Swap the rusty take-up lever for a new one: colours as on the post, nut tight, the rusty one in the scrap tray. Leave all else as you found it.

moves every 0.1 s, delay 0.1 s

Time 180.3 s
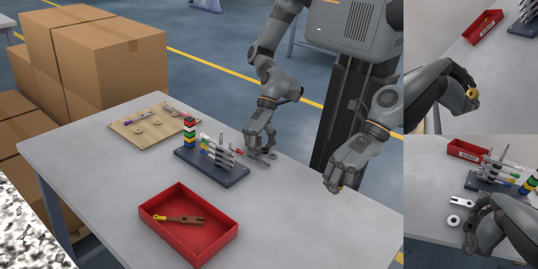C533 R551653467523594477417507444013t517524607i525563608m506543574r487540566e563617583 L586635411500600500582500558021t516473623i525435625m506436625r486458556e679534415

Rt501509497i499490496m500500497r500500497
R500500500m500500497r500500497
R500497500m500500497r500500497
R500492500m500500497r500500497
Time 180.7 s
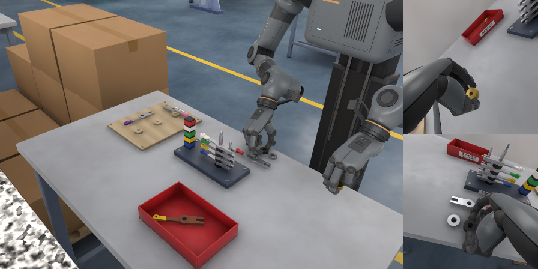C533 R551653467523594477417507445011t517527607i525564609m506543570r487540562e563617583 L586634411500600500582500558021t516473623i525435625m506436625r486458556e679534415

R500484500t501505498i500492496m500500497 Lt503484496i500508498
R500472501t501502499i500494498m500500497r500501497
R499462500m500500497e490497493
R498454499m500501498
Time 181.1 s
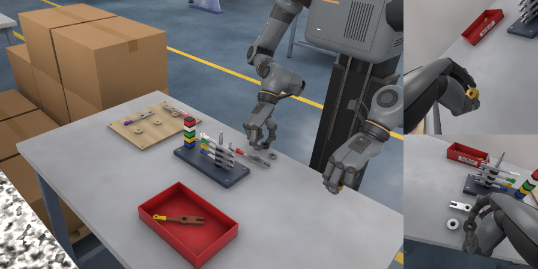C533 R551646468523594477417507445011t517527608i525564609m506543566r487541559e562617582 L586635411500600500582500558021t516473623i525435625m506436625r486458556e679534415

R496451498t500502499m500501498r500501499
R490452493t500503499i499494497m500501499
R480457488t500504498i499493496r500501499
R469469481t501503499i500494497r500501499
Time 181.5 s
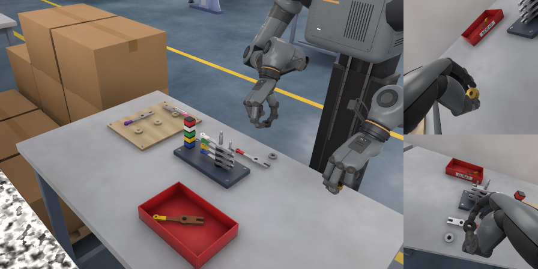C533 R549626466523594477417507445011t517527608i525564609m506545564r487542557e557616575 L586635411500600500582500558021t517473623i525435625m506436625r486458556e679533415

R460483475t501502499e477487473
R457493473
R456498474500500501500t501503498i500493497
R459500475t501504498i500492496
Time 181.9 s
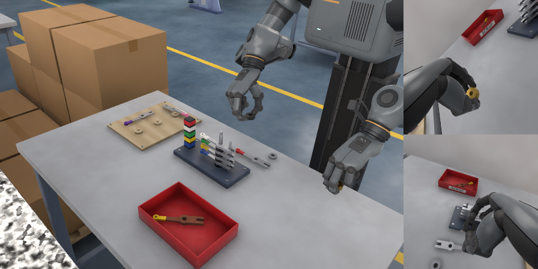C533 R531617455524594477417507444011t517527608i525564609m506545564r486543556e546609560 L586635411500600500582500558021t517473623i525435625m506436625r486458556e679533415

R464501478t500505498i499491496
R473501484t501506497
R482501490t501508497i499489495
R492501495t501506497i499490495
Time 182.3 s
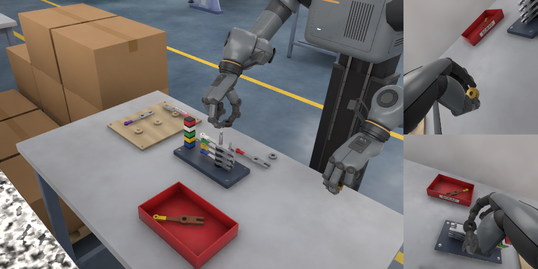C533 R518616447523595478417507444011t517527608i525564609m506545564r486543556e543606554 L586635411500600500582500558021t517473623i525435625m506436625r486458556e679533415

Rt501503499i500493497
Rt501502499i500494497
hold
R499501500
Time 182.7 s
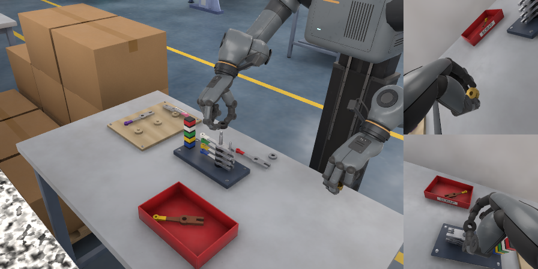C533 R516617446523595477417507444011t517527608i525564609m506545564r486543556e542605553 L586635411500600500582500558021t517473623i525435625m506436625r486458556e679533415

R498502500
R497504500
R498508501
R500511501
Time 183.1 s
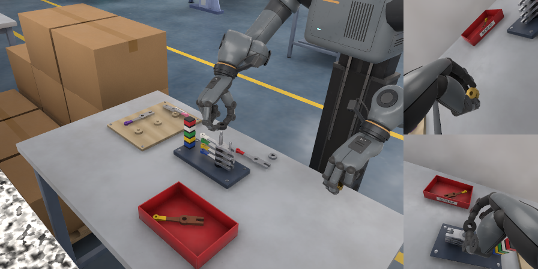C533 R516618446523595477417506444011t517527608i525564609m506545564r486543556e542605553 L586635411500600500582500558021t517473623i525435625m506436625r486458556e679533415

R500512500
R500512500
R500513500
R500514500
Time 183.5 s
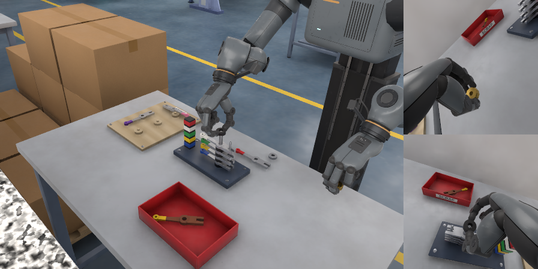C533 R515623446523595477417506444011t517527608i525564609m506545564r486543556e543606555 L586635411500600500582500558021t517473623i525435625m506436625r486458556e679533415

R500514500
R500513501
R500508500
hold
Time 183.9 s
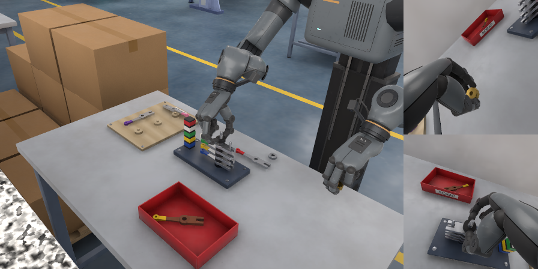C533 R515629446523595477417506444011t517527608i525564609m506545564r486543556e545608556 L586635411500600500582500558021t517473623i525435625m506436625r486458556e679533415

hold
hold
R500501501500499500500t500501500i500497499
R500502501t500499500i500499500
R500502500500499500500i500501500
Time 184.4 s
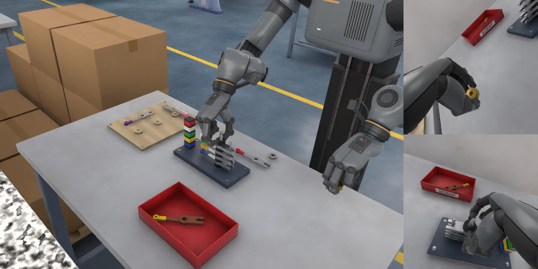C533 R515630446523595477418506444012t517526608i525564609m506545564r486543556e545608556 L586635411500600500582500558021t517473623i525435625m506436625r486458556e679533415

R500500500t500498500i500502500
R500493500t500498500i500502500
R500485500t500497500i500503500
R500475500t500492501i501509500m500499504r500499504e492493496
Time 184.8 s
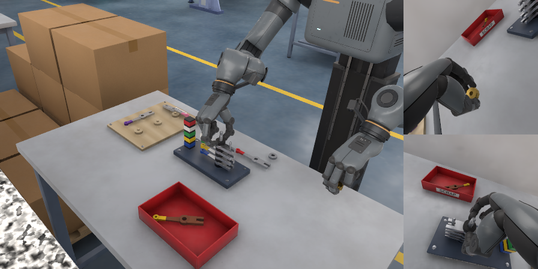C533 R515629446523595477418506443015t517524608i526566609m506545564r486543556e545608556 L586635411500600500582500558021t517473623i525435625m506436625r486458556e679533415

R502469501t500492500i501510500m500499507r500497506e490492495
R511473504t500495499m500499507r500498507
R523483508500499500500i500503499m500500506r500499506
R535497513m500500504r500500504
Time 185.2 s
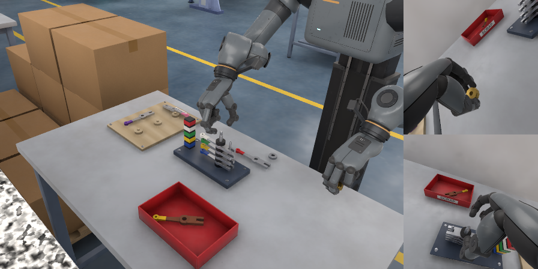C533 R517618446523595477418506443027t517516608i527576610m506543570r487540562e542605555 L586635411500600500582500558021t517473623i525435625m506436625r486458556e679534415

R542510516500498499500m500500503r500500503
R542522515
R537529513500498500500
R529537510
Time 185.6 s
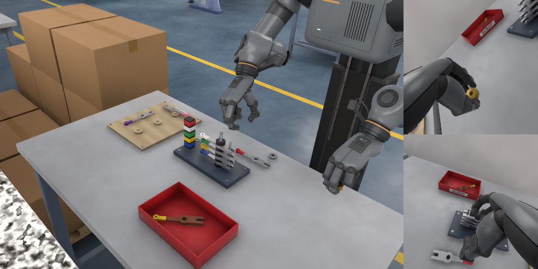C533 R534621452524594477419506442027t517516608i527576609m506543574r487540566e549611561 L586635411500600500582500558021t517473623i525435625m506436625r486458556e679534415

R520543507e514508519
R512544504
R505539502
R501529501
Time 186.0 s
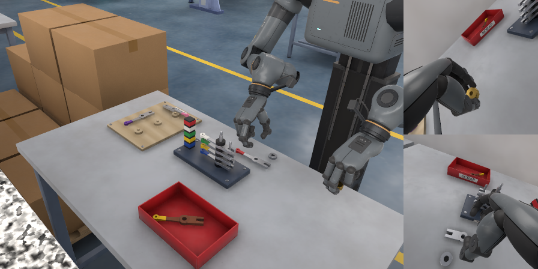C533 R543638455524595478420506441027t517516608i527576609m506543574r487540567e555615569 L586634411500600500582500558021t517473623i525435625m506436625r486458556e679533415

R500519501
R500509501
R500503500
hold
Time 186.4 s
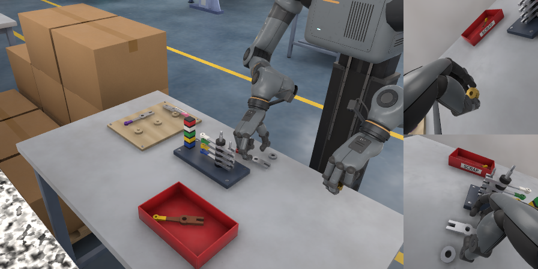C533 R543648456524595478420506440027t517516608i527576609m506543574r487540567e558616571 L586635411500600500582500558021t517473623i525435625m506436625r486458556e679533415

hold
R500505500t500503500i500497500
R500511500500499500500t500505500i499495500
R501513501 Lt501484495i500508498
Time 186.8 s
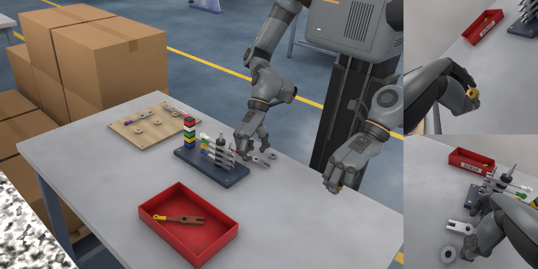C533 R543649456524595478420506440025t517517608i527575609m506543574r487540567e558616571 L586635411500600500582500558021t517473623i525435625m506436625r486458556e679533415

R500512501t500504500i499495500
R500508500i499495500
Rt500502500i499495500
Rt500502500i500496501
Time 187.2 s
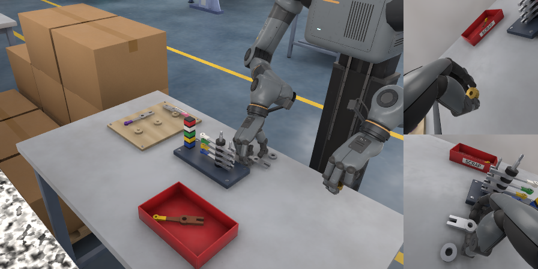C533 R543653456524595478420506440017t517522607i526568608m506543574r487540567e559617571 L586634411500600500582500558021t516473623i525435625m506436625r486458556e679533415

Rt500503500i500496500
Rt500503500i500496500
Rt500504500i500495500
Rt500501500i500499500
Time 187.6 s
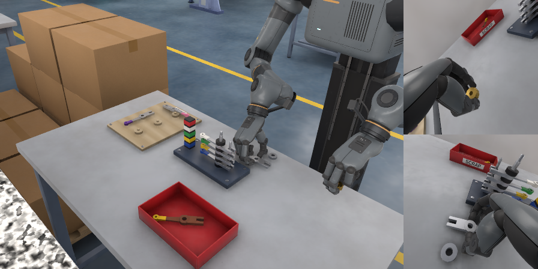C533 R543653456524595478420506440012t517525607i526564609m506543574r487540567e559617571 L586635411500600500582500558021t516473623i525435625m506436625r486458556e679533415

Rt501504499i500496498m500500498r500500498
Rt501508497i500493496m500500497r500500497
Rt501508497i500492496m500500497
R500500501t500509497i499490496m500500497r500500497
R500497501m500500497r500500497
R499491500t501507498i499491496m500500497r500500497
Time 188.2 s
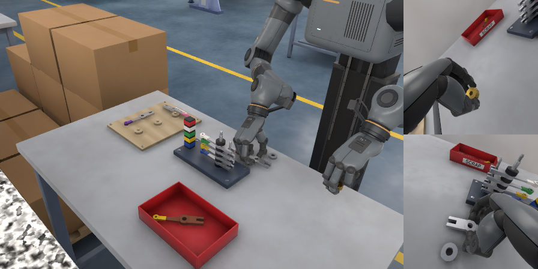C533 R544653456524595478420506440010t516527607i525563609m506543570r487540563e559617571 L586635411500600500582500558021t516473623i525435625m506436625r486458556e679534415

R499484500t502503499i500494497m500500497r500500497
R500473500t502502499i499495498m500500497e491496496
R500463500m500500497r500501497
R499455499t501503499m500500497
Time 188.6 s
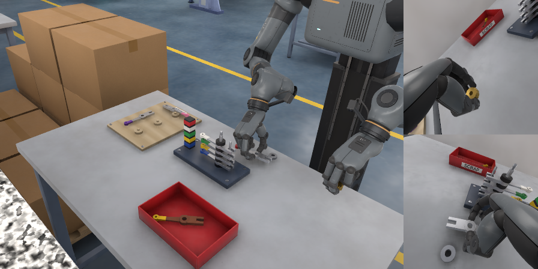C533 R543644456524595478420506440010t517527608i525563609m506543567r487540559e556615570 L586635411500600500582500558021t516473623i525435625m506436625r486458556e679534415

R497451498m500501498
R489452496r500501499
R479457493501501500500m500501499
R467468488501502500500r500501499
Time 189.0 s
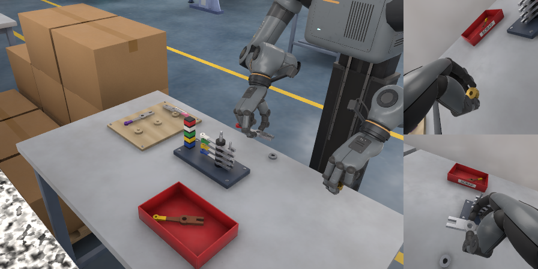C533 R540624455524595478420506440010t517527608i525563609m506544564r487542557e551612563 L586634411500600500582500558021t516473623i525435625m506436625r486458556e679534415

R459481485500502500500e480485481
R457492485500502500500e482485485
R461498487500503500500t501504498i499494497
R472500490t501505498i499493497
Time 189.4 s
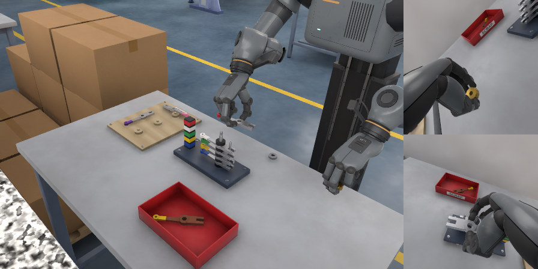C533 R525617449524595478419507442011t517527608i525563609m506545564r486543556e544607557 L586635411500600500582500558021t516473623i525435625m506436625r486458556e679534415

R482500493t501506498i499492496
R491500497499501501500t501505498
Rt502503499i500495498
hold
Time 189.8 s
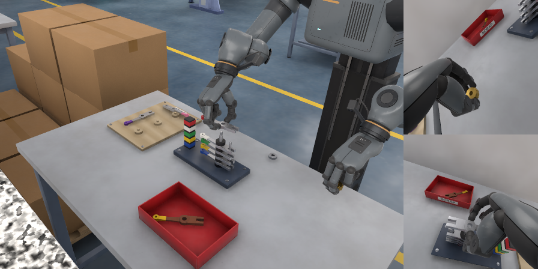C533 R516617446523595477417507444010t517527608i525563609m506545564r486543556e542605554 L586635411500600500582500558021t516473623i525435625m506436625r486458556e679533415

R500500500
hold
R498502500500502500500
R497503501500505500500
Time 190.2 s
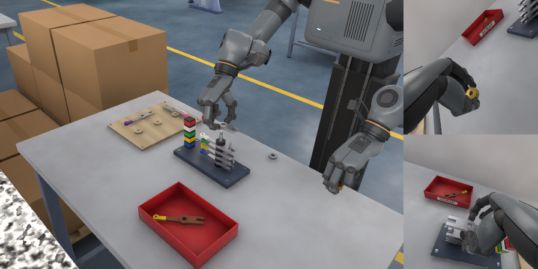C533 R516617446523595477417506444011t518527608i525563609m506545564r486543556e542605554 L586635411500600500582500558021t516473623i525435625m506436625r486458556e679533415

R498504501500505500500
R499504500
R500504500
R500505500
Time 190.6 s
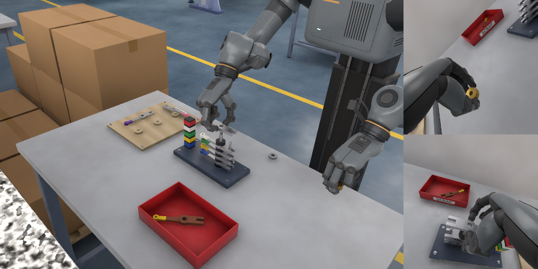C533 R515618446521595476414506449011t518527608i525563609m506545564r486543556e543606553 L586635411500600500582500558021t516473623i525435625m506436625r486458556e679533415

R500505500
R500504501
R500504501
R500505500
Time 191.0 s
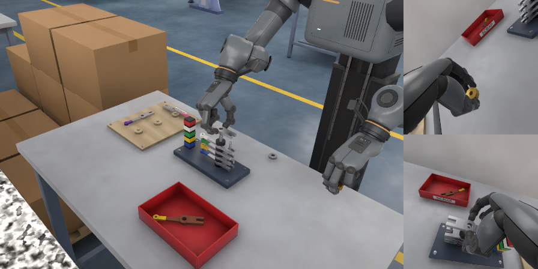C533 R515621446521595476414506449011t518527608i525563609m506545564r486543556e544606554 L586635411500600500582500558021t516473623i525435625m506436625r486458556e679533415

R500505500
R500505500
R500505501
R501504501
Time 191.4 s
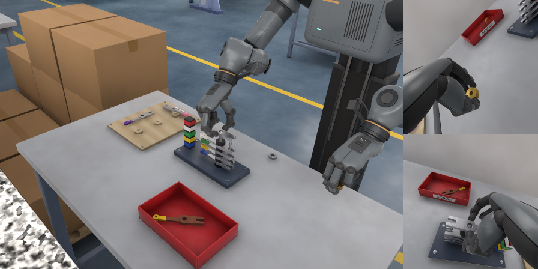C533 R515623446521595476414506449011t518527608i525563609m506545564r486543556e544607554 L586635411500600500582500558021t516473623i525435625m506436625r486458556e679533415

R500504500
R500504500
R500504500
R500503500
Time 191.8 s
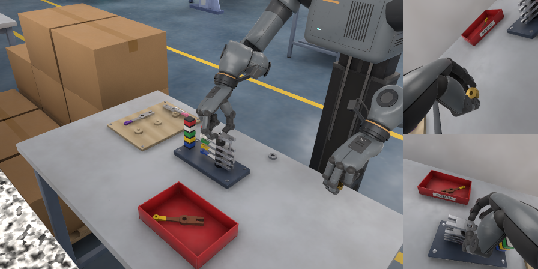C533 R515625446521595476414506449011t518527608i525563609m506545564r486543556e545607555 L586635411500600500582500558021t516473623i525435625m506436625r486458556e679533415

R500503500
R500504500
R500504500
R500504500
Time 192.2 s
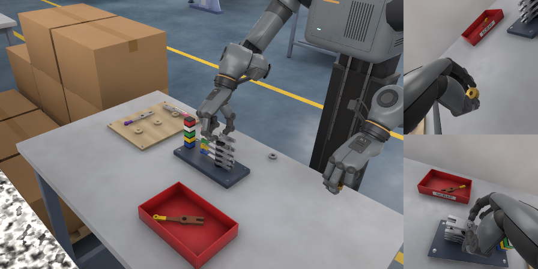C533 R515626446521595476414506449011t518527608i525563609m506545564r486543556e545607555 L586635411500600500582500558021t516473623i525435625m506436625r486458556e679533415

R500504500t500504499i500494497
Rt500505498i499493496
Rt500503498i500495497
hold
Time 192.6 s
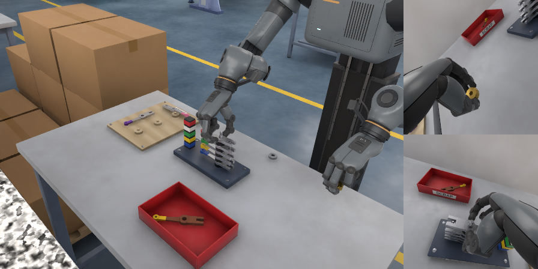C533 R515627446521595476414506449011t517527608i525563609m506545564r486543556e545608555 L586635411500600500582500558021t516473623i525435625m506436625r486458556e679533415

Rt501503499
R500500500500499500500t501501500i500497499
R500501500t500499500i500499500
R499501501500499500500t500499500i500501500
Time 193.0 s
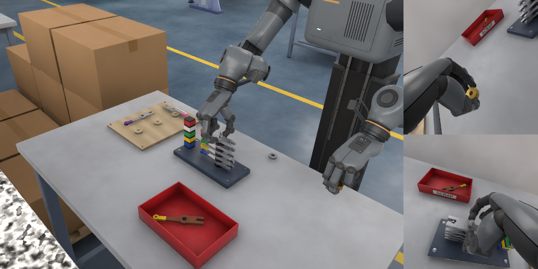C533 R515628446522595476415506448011t517527608i525564609m506545564r486543556e545608555 L586635411500600500582500558021t516473623i525435625m506436625r486458556e679533415

Rt500498500i500502500
R500497500t500498500i500502500
R500491500t500496500i500503500
R500483500t500492500i501509500m500499505r500499504
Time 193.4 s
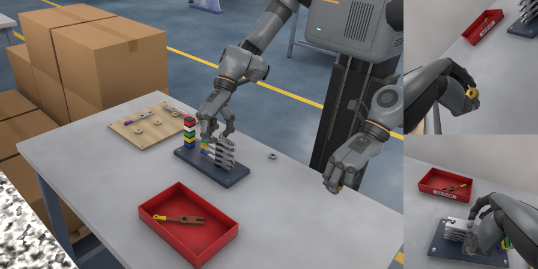C533 R515627446522595476415506448015t517524608i526566609m506545564r486543556e545608556 L586635411500600500582500558021t516473623i525435625m506436625r486458556e679533415

R500476500t500492500i501510500m500500506r500499505
R506474502501500501500m500500506r500499505
R515477505502500502500m500500506r500499505e495496498
R529487509504499504500m500500505r500499505
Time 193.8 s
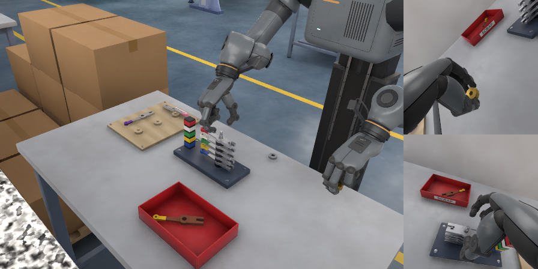C533 R517617447521595477415506448028t517516608i527576609m506544570r487541562e543606554 L586635411500600500582500558021t516473623i525435625m506436625r486458556e679533415

R540500514507498506500m500500504
R548508517509498507500r500500502
R550511517509499507500
R550514516509498509500
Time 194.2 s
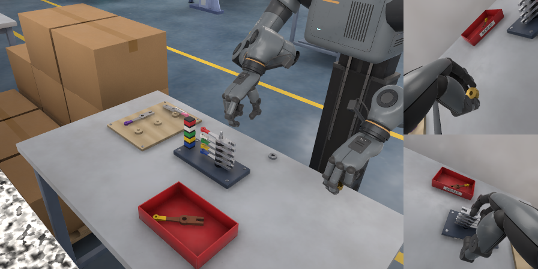C533 R534618453512598487416503446028t517516608i527576609m506544575r487540566e545608555 L586635411500600500582500558021t516473623i525435625m506436625r486458556e679534415

R548519515511498510500
R541528514509498508500e508505500
R532538512e509507510
R521544508e510508515
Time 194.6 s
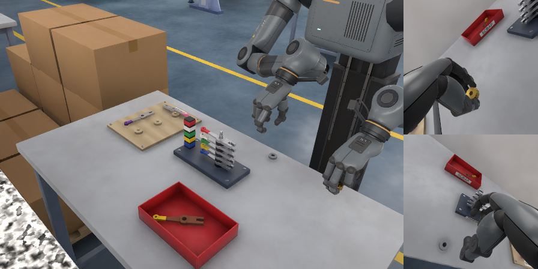C533 R553628460500600500417499445028t517516608i527576609m506544575r487541566e550611555 L586635411500600500582500558021t516473623i525435625m506436625r486458556e679534415

R511544505e508506514
R504536502
R501525500
R500515500 Lt502484496i500508498
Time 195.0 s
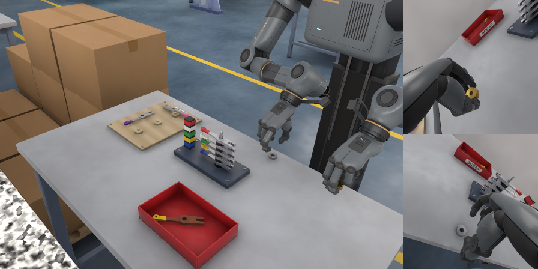C533 R557645461500600500417500445028t517516608i527576609m506544575r487541566e553613561 L586634411500600500582500558021t516473623i525435625m506436625r486458556e679533415

hold
hold
hold
R500500500
R500501500t501504500i500496500
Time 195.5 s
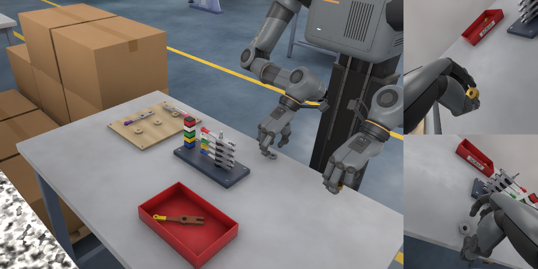C533 R557647461500600500417500445028t517516608i527576609m506544575r487541566e554614562 L586635411500600500582500558021t517473623i525435625m506436625r486458556e679533415

R501506500t501505500i500495500
R501511500t500505500i499495500
R500513500t500503500i500495500
R500512500t500502500i500495500
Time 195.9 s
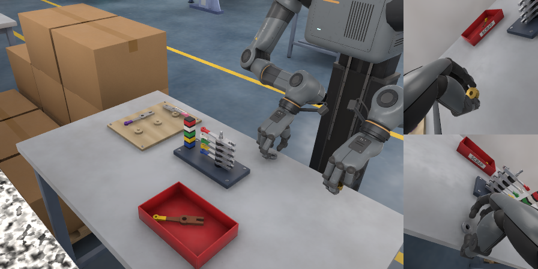C533 R557650461500600500417500445021t517521608i526571609m506544575r487541566e554614562 L586635411500600500582500558021t517473623i525435625m506436625r486458556e679533415

R500507501t500502500i499495500
R500502501500501500500t500503500i500495500
Rt500503500i500495500
Rt500504500i500495500
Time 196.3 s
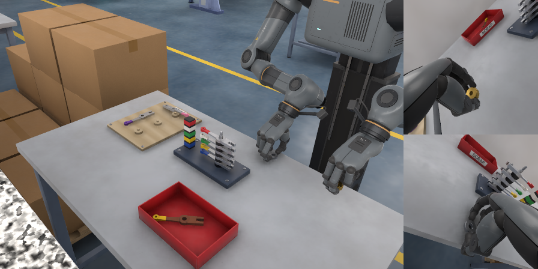C533 R557653461500600500416500445014t517524608i526564609m506544575r487541566e555615563 L586635411500600500582500558021t517473623i525435625m506436625r486458556e679533415

Rt500500499i500499500
Rt500503498i500497498m500500499r500500499
Rt501507497i500493496m500500497r500500497
Rt501509497i499491495
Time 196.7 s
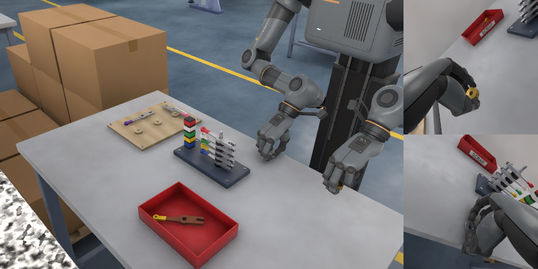C533 R557653461500600500416500445011t517526607i525563608m506544574r487541565e555615563 L586635411500600500582500558021t517473623i525435625m506436625r486458556e679533415

Rm500500497r500500497
Rt501509498i499489496m500500497r500500497
R500498500m500500497
R500496500t502508497m500500497r500500497
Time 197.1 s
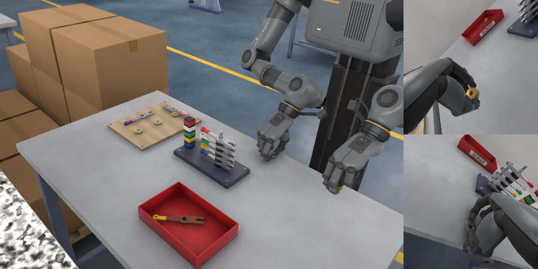C533 R557653461500600500416500445010t516527608i525562609m506544570r487541562e555615563 L586635411500600500582500558021t517473623i525435625m506436625r486458556e679533415

R500490499m500500497
R500482500i499490494m500500497r500501497
R500470500e494496493
R500459500t503509496m500500497r500501498e493495489
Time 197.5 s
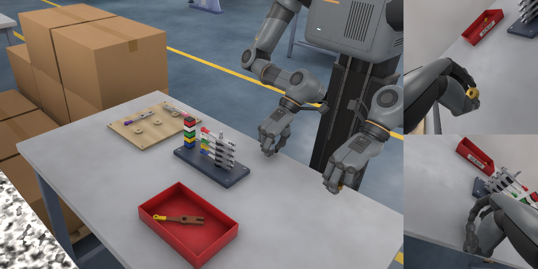C533 R557645461500600500416500445010t516527608i525562609m506544566r487541558e554614561 L586635411500600500582500558021t517473623i525435625m506436625r486458556e679533415

R498451499e494494485
R495449498e494493482
R484453494
R473460490
